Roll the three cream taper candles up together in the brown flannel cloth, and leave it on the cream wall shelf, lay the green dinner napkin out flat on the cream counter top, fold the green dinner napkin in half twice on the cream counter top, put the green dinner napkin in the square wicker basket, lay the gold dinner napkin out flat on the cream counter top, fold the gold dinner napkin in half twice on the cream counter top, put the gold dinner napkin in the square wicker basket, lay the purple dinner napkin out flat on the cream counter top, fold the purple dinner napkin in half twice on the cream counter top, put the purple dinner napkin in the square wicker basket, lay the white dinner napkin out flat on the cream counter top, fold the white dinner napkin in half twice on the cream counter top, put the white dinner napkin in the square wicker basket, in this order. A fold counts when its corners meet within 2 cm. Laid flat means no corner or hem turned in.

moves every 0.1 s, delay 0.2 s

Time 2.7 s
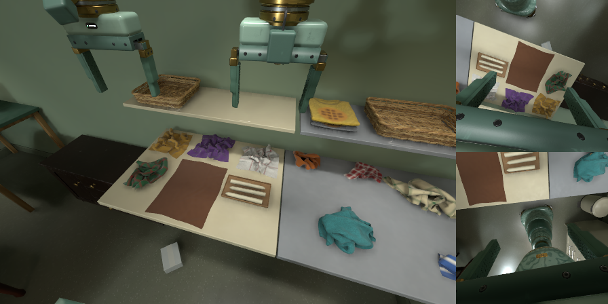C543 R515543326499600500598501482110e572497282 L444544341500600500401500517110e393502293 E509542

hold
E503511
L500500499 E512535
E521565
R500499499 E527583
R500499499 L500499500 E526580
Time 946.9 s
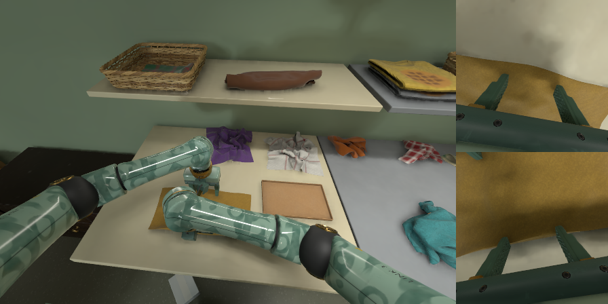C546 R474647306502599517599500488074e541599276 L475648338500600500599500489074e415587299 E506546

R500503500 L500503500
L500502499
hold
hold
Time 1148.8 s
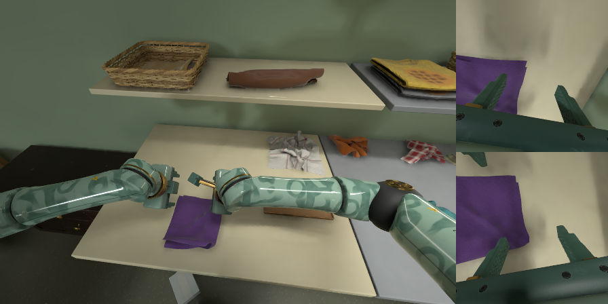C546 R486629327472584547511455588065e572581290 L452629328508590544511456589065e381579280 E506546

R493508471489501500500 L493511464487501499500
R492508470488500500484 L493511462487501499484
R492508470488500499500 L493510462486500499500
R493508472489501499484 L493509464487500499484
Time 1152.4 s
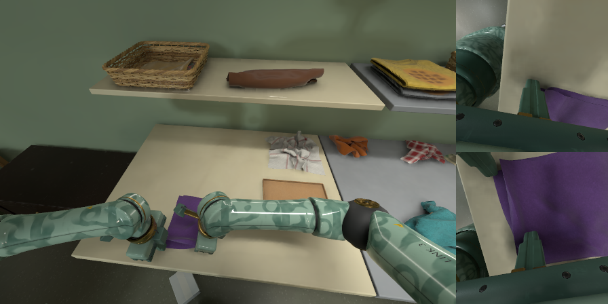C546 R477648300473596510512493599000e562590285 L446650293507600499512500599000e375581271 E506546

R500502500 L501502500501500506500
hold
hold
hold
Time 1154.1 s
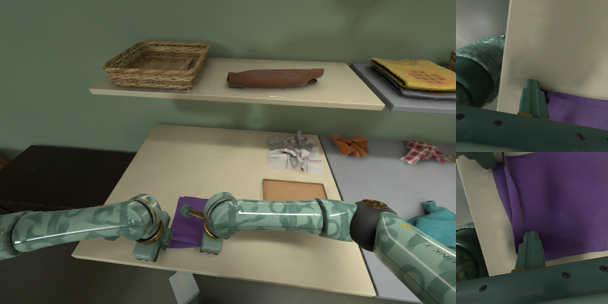C546 R480648300473596510512493599000e566590285 L447649293497600501512500599000e379583275 E506546

hold
hold
hold
L500500499
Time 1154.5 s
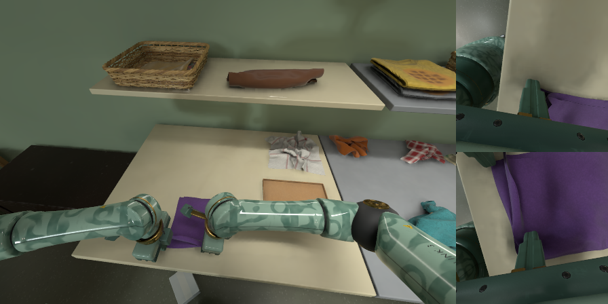C546 R481648300473596510512493599000e567590285 L447649293497600501512500599000e379583275 E506546

L499498499
L498495499
L497491498
L495488497
L493486497
L491484497
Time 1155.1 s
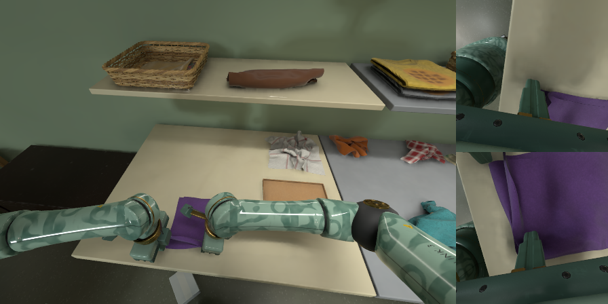C546 R481648300473596510512493599000e567590285 L446647292497600501512500599000e378582275 E506546

R501501500 L490484496
R501499500 L491487497
R501497500 L493491498
R501493500 L497495498
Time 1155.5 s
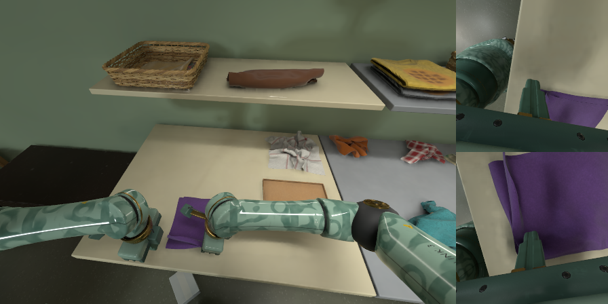C546 R481648300473596510512493599000e567590285 L442641291497600501512500599000e374577273 E506546

R500488500 L499498499
R500483500
R500480500 L500500500500500501500
R500480501
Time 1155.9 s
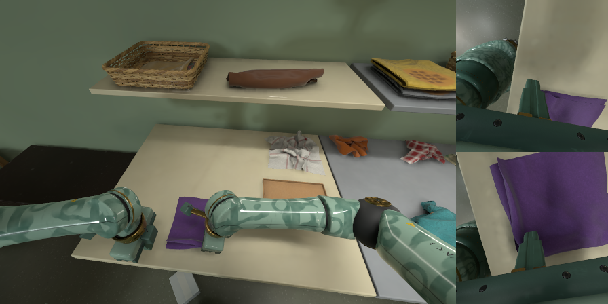C546 R481645300473596510512493599000e567589286 L440638290497600501512500599000e373575273 E506546

R500483501
R500490500
R500496499
hold
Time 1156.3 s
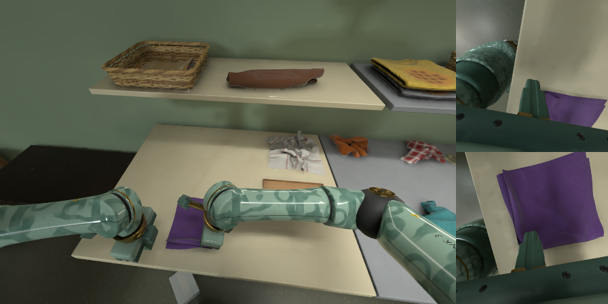C546 R481637300473596510512493599000e567584289 L440638290496600501512500599000e373575273 E506546

hold
hold
R500500500
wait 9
R500500501
R500500502 L500500501 B498500500
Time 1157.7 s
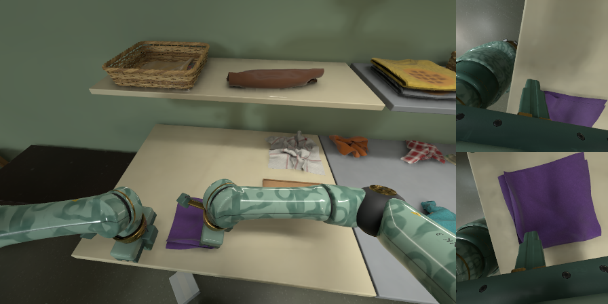C546 R481636300473596510512493599000e567584289 L440638290496600500512500599000e373575273 E506546

R500499502 L500500503 B497500499
R501499503 L500499504 B496500499
R501500505 L501499505 B495500500
R501500506 L501499506 B494500500
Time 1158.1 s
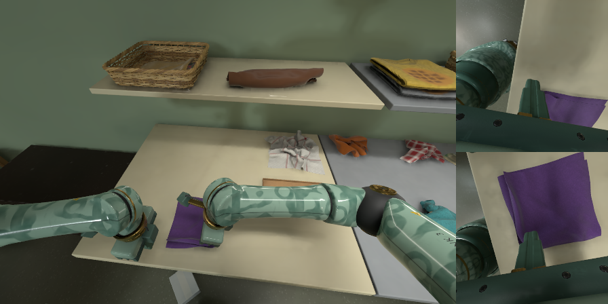C546 R481636301473596510512493599000e567584289 L440638291496600500512500599000e373575273 E506546

R500499507 L501499507 B492500500
R501499508 L501500508 B491500500
R501500508 L501500509 B491500500
R501500510 L502499510 B490500500
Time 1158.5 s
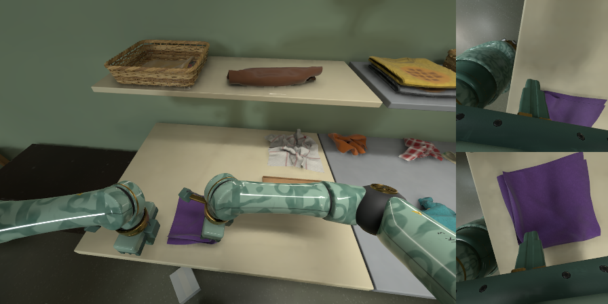C546 R481636304473596510512493599000e567583290 L441638294496600500512500599000e374575275 E506546

R501500511 L501499511 B488500500
R501499512 L501499512 B487500500
R501499512 L502500512 B487500500
R502500513 L502500513 B486500499
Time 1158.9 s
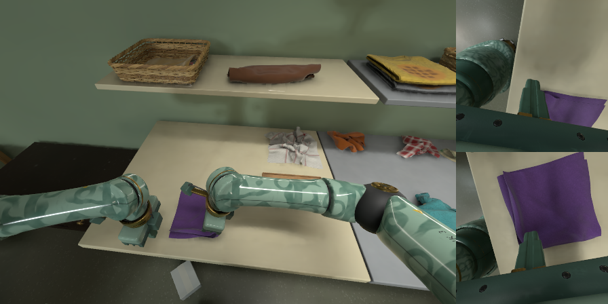C546 R482636309473596510512493599000e567583290 L441638299496600500512500599000e375575277 E506546

R502500514 L501500514 B486500499
R502500515 L502499514 B485500500
R501499515 L502499515 B484500500
R502499515 L501499516 B484500500
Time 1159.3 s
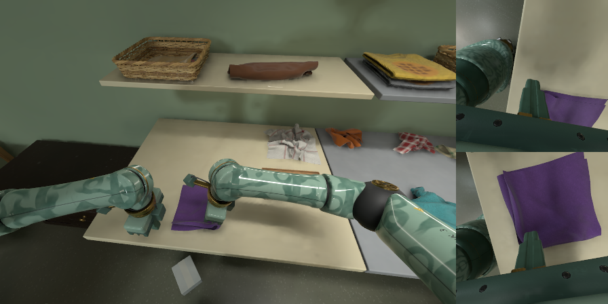C546 R483636315473596510512493599000e567582291 L442638305496600500512500599000e377576279 E506546

R502500516 L502499516 B484500500
R501500516 L502499516 B483500499
R501499516 L502500516 B483500499
R502499516 L502500516 B483500500
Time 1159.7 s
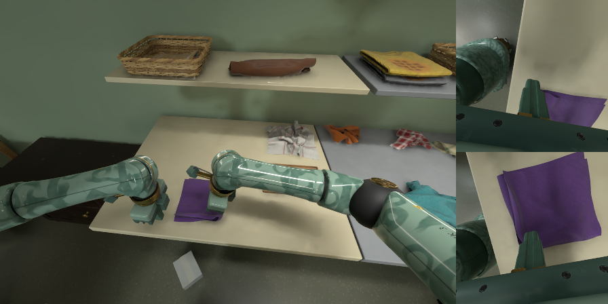C546 R484637322473596510512494599000e566581292 L443638312496600500512500599000e380576282 E506546

R502500516 L502499516 B483500500
R502500517 L501499517 B483500500
R501499516 L502499516 B483500500
R501499516 L502499516 B483500499
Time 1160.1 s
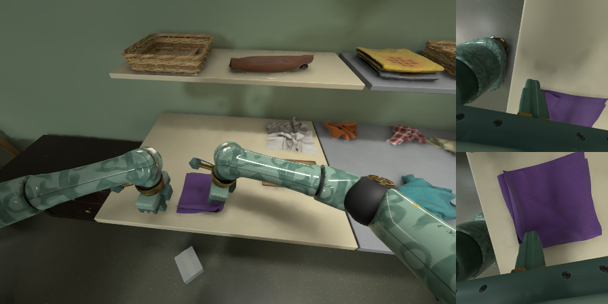C546 R484636329473596510512493599000e564580293 L444638319496600500512500599000e382577285 E506546

R502499515 L502499516 B484500499
R502500516 L502500515 B484500500
R501500516 L501500515 B484500500
R501499514 L501499514 B485500500
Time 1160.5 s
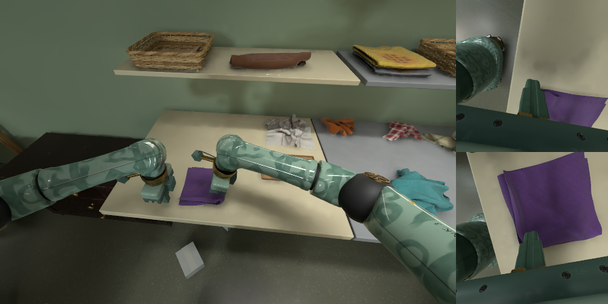C546 R485636336473596510512493599000e561579294 L444638326496600500512500599000e386577288 E506546

R502499513 L501499514 B486500500
R502500513 L502500513e508504504 B486500500
R501500512 L502500512 B487500499
R501499511 L501499511 B488500499
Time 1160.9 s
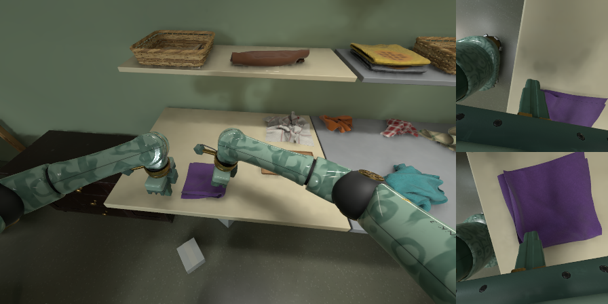C546 R486636343473596510512493599000e558577294 L445638333496600500512500599000e389577291 E506546

R501499511 L501499511 B489500500
R501500510 L501500510 B490500500
R501500509 L501499509 B490500500
R501499508 L501499508 B491500500
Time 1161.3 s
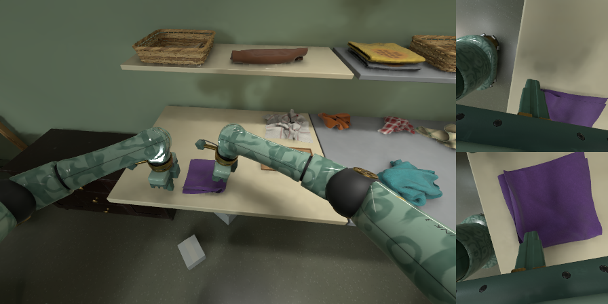C546 R486636348473596510512493599000e555576295 L445638338496600500512500599000e392579293 E506546

R501499506 L501499506 B493500500
R501500506 L501500505 B494500500
R501500506 L501500505 B495500500
R500499503 L501499503 B496500500
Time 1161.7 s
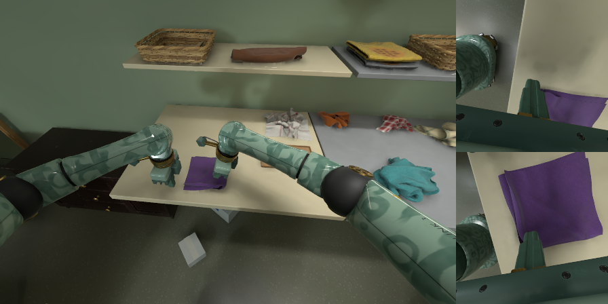C546 R487637351473596510512493599000e552575295 L446638341496600500512500599000e394579294 E506546

R500499502 L501499502
B499500500
L500500501
hold
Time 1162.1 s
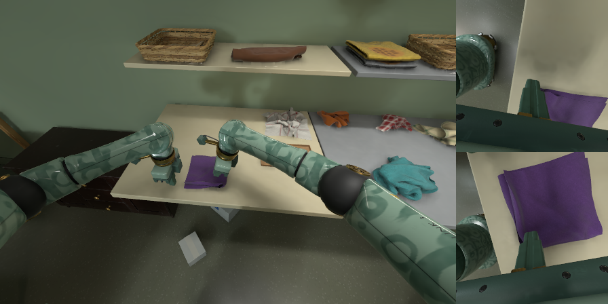C546 R487636353473596510512493599000e551575295 L446638342496600501512500599000e395579295 E506546

hold
hold
R500498498502500500516 L502497500503500499516
R500495496505500501532 L505494500506500499532
R500492492507499501500 L508491499508500499500
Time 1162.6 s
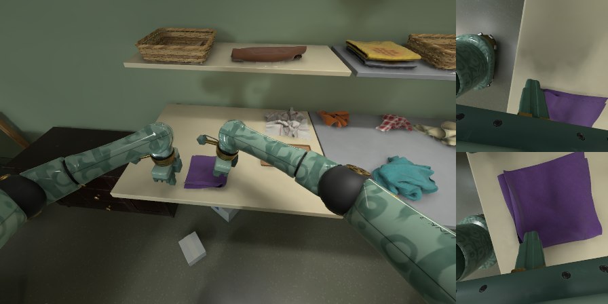C546 R487636352473596510512493599000e551575295 L446638343496600501512499599000e395579294 E506546

R501489489508499501517 L511489499509500498516
R500488486508500501500 L512487499510500497500
R500487484509500501516 L513485498511500498516
R500487484509499501500 L513485498511500498500
